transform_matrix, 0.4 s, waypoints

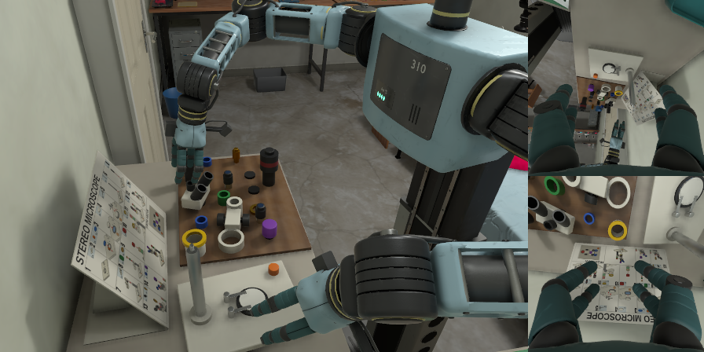R 522 -197 281, 21 -4 -98, 7 100 -3, 48, tips 18 -32 131, 19 32 131, -19 32 131, -19 -32 131. L 443 274 347, 6 -54 -84, 99 11 0, 112, tips 19 66 131, 19 -66 131, -19 -66 131, -19 66 131. Base. Camera 623 567 811, -29 -75 -59, -93 36 1
right matrix: -0.975 0.068 0.211 0.522 0.061 0.997 -0.041 -0.197 -0.213 -0.027 -0.977 0.281; gripper: 0.048; thumb: 0.018 -0.032 0.131; index: 0.019 0.032 0.131; middle: -0.019 0.032 0.131; ring: -0.019 -0.032 0.131
left matrix: -0.098 0.993 0.060 0.443 0.831 0.115 -0.544 0.274 -0.547 -0.003 -0.837 0.347; gripper: 0.112; thumb: 0.019 0.066 0.131; index: 0.019 -0.066 0.131; middle: -0.019 -0.066 0.131; ring: -0.019 0.066 0.131
base: 0.000 0.000 0.000

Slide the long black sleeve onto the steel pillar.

right matrix: -0.928 0.144 0.344 0.484 0.125 0.989 -0.077 -0.349 -0.351 -0.028 -0.936 0.234; gripper: 0.049
left matrix: -0.098 0.993 0.060 0.443 0.832 0.115 -0.543 0.274 -0.546 -0.003 -0.838 0.347
